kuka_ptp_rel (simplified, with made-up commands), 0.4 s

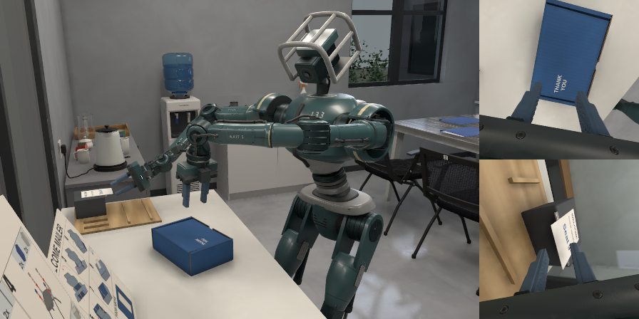R joints 79 80 -113 86 -21 -25 33, 551 -585 93, 88 -29 -38, 36 -12 93, 32. L joints 98 7 -95 63 104 -81 -36, 548 -26 195, 2 -17 -98, -100 2 -2, 50. Torso joints 403. Base. Camera 1189 972 635, -61 -75 -26, -77 64 -2

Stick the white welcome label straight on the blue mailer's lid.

R: PTP_REL {A1 -1.16, A2 -2.07, A3 0.87, A4 -3.34, A5 -1.32, A6 1.21, A7 2.08}
R: GRIP(0.4)
L: PTP_REL {A1 -0.04, A2 -0.04, A3 -0.02, A4 -0.08, A5 -0.02, A6 0.01, A7 -0.04}
